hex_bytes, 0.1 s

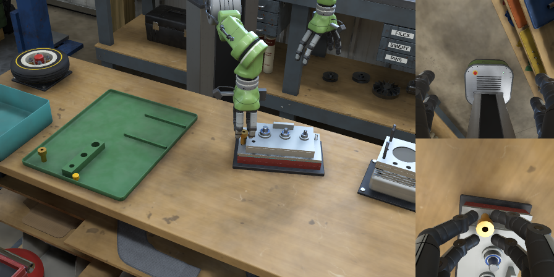R 118 886 1234, 0 100 0, -6 0 100, 16, tips 18 -16 147, 18 16 147, -18 16 146, -18 -15 147. L 388 849 1629, 0 100 0, -84 0 -54, 126, tips 18 74 147, 18 -74 147, -18 -74 147, -18 74 147. Base. Camera 984, 1 60 80, 100 -2 0

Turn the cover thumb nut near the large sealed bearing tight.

7FE7F98017FB7FD543DE4800800800800800800800800800800800800800800800800800800000800800800800800800800800800800800800800800800
